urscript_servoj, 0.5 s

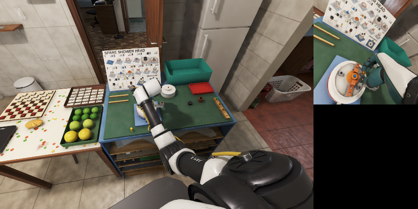R joints 28 1 84 -16 -77 29, 584 -289 121, 4 1 -100, 87 -50 3, 17, tips 15 31 124, 24 63 125, 6 63 125, -10 40 62, -22 40 55. Torso joints 439. Base. Camera 63 -42 701, 59 -33 -73, -48 -87 0
servoj([0.4872, 0.0246, 1.4640, -0.2787, -1.3406, 0.5026])
rq_move(211)
set_thumb([0.015, 0.031, 0.124])
set_index([0.024, 0.063, 0.125])
set_middle([0.006, 0.063, 0.125])
set_ring([-0.010, 0.040, 0.062])
set_little([-0.022, 0.040, 0.055])
set_torso([0.439])
set_base([0.000, 0.000, 0.0000])

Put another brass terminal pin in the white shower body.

servoj([0.4371, 0.1994, 1.6515, -0.1265, -1.4870, 0.5203])
rq_move(210)
set_index([0.024, 0.062, 0.125])
set_middle([0.006, 0.062, 0.125])
set_ring([-0.010, 0.039, 0.065])
set_little([-0.022, 0.040, 0.059])
set_base([0.000, 0.000, 0.0003])
